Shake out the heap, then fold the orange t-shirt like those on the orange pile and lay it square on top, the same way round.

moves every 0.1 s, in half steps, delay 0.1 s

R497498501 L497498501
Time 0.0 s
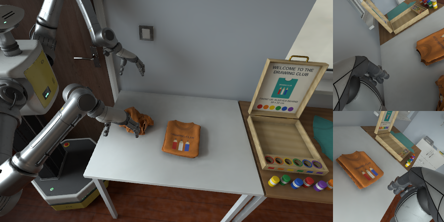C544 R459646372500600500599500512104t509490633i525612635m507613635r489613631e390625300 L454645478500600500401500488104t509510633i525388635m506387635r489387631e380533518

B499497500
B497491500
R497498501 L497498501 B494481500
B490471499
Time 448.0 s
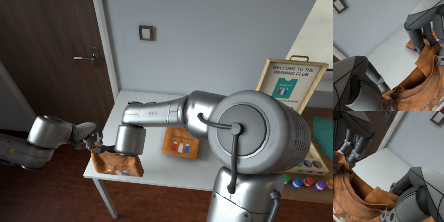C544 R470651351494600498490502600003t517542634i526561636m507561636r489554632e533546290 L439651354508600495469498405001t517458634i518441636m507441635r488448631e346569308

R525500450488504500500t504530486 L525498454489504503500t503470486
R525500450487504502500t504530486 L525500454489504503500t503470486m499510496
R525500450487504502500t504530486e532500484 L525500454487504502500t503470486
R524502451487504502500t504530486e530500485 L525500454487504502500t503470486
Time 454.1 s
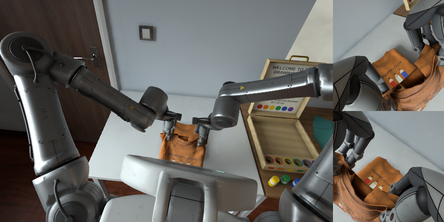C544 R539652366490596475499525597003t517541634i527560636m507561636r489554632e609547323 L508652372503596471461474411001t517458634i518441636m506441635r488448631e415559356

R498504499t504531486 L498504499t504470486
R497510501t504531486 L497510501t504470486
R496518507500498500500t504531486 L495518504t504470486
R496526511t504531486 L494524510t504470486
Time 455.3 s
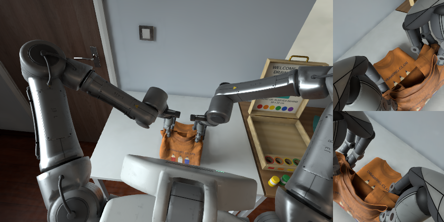C544 R539662379490596474497526597003t517541634i527560636m507561636r489554632e607555334 L509662385503596471461474412001t517458634i518441636m506441635r488448631e418567363

R507512543t504531486 L508512542t504470486e517510515
R508512542499502502500t504531486 L508512542t504470486e520510514
R508514542t504531486 L508512542500500500500t504470486e519512516
R508514542499500502500t504531486 L506514541t504470486e518516517
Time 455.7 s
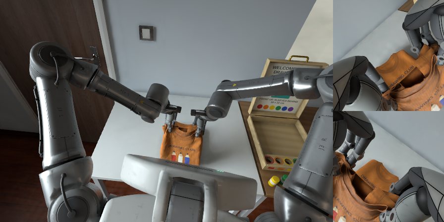C544 R541665390489596473498526596003t517541634i527560636m507561636r489554632e608562339 L511665396503596471461474412001t517458634i518441636m506441635r488448631e422570367

R506516541t504531486 L506514541498498499500t504470486
R507516539498500499500t504531485 L506518541497498501500t504470486
R507518539497500501500t504531485 L506520541497500501500t504470486
R507522539496500502500t504531486 L507520539497500501500t504470486
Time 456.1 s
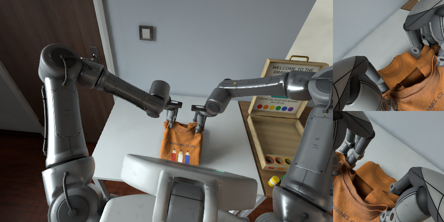C544 R543669399490595472498528596003t517541634i527560636m507561636r489554632e608568344 L512669404502595468462472412001t517458634i518441636m506441635r488448631e426574371

R507524536496500502500t504531486 L507524536496500500500t504470486
R507526536496500500500t504531486 L507526536496500500500t504470486
R505526531496500500500t504531486 L505524531496500500500t504470486
R504522528497500501500t504531486 L505522526497500501500t504470486e526520515
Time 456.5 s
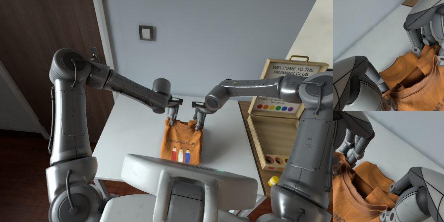C544 R544674407489594468497532595003t517541634i527560636m507561636r489554632e608576349 L514674413502594465462468413001t517458634i518441636m506441635r488448631e430579374

R505518519499500502500t504531485e495526516 L502516520499500502500t504470486
R502512513499500502500t504532485 L502512513499500502500t504470486
R501506505t504531485 L500506504t504470486
Rt504531486 Lt504470486
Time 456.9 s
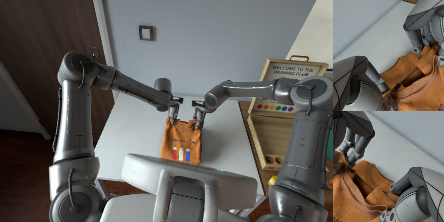C544 R545678410488593467497533594003t517541634i527559636m507561636r489554631e608579351 L515677416502593463462467414001t517458634i518441636m506441635r488448631e432581376

Rt504531486 Lt504470486
Rt504531486 Lt504470486
Rt504531485 Lt504470486
Rt504531485 L500498500t504470486
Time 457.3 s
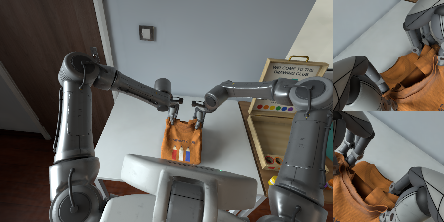C544 R545678411488594467497533594003t517541634i527559636m507561636r489554631e608580351 L515678417502593463462467414001t517458634i518441636m506441635r488448631e433581376

Rt504531486 Lt504470486
Rt504531486 Lt504470486
Rt504531486 Lt504470486
Rt504531485 Lt504470486
Rt504531485 Lt504470486
Rt504531485 L499498497t504470486
R500500500t504531486 L500500500t504470486
R500502504498500499500t504531486 L500504504497500501500t504470486
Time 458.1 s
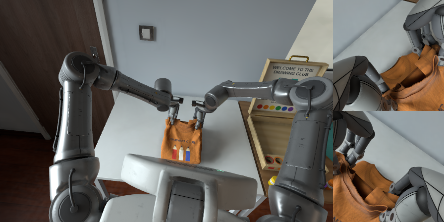C544 R545678411488594467497533594003t517541634i527560636m507561636r489554631e608580351 L515678417502593463462467414001t517458634i518441636m506441635r488448631e433581376

R501508510496500500500t504531486 L501508510t504470486
R503512515t504531486 L503512515497500501500t504470486
R504518521495500501500t504531485 L504516521496500500500t504470486
R505518524495500501500t504532485 L504518525495500501500t504470486
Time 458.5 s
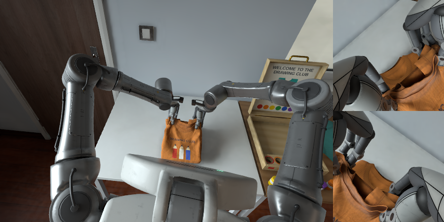C544 R546680414488592464497536593003t517541634i527559636m507561636r489554631e607584353 L515681420501592461462464415001t517458634i518441636m506441635r488448631e435585378

R503520523495500501500t504532485 L504520525495500501500t504470486
R505520524495500501500t504531485 L503522523495500501500t504470486
R503522523495500501500t504531485 L503520523495500501500t504470486
R503522523495500501500t504532485 L503522523495498501500t504470486
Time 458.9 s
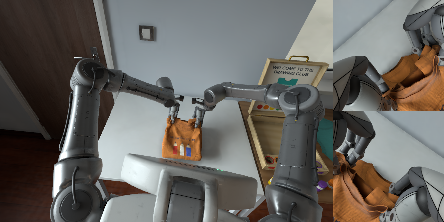C544 R546685419487591460497540592003t517541634i527559636m507561636r489554631e606590356 L516685425500590457462460416001t517458634i518441636m506441635r488448631e437589380

R503520523495500501500t504531486 L505522524495498501500t504470486
R506522522495500501500t504531486 L504524521495500501500t504470486
R504522521495500501500t504531485 L503522523495500501500t504470486
R504522521495500501500t504532485 L503522523495500501500t504470486
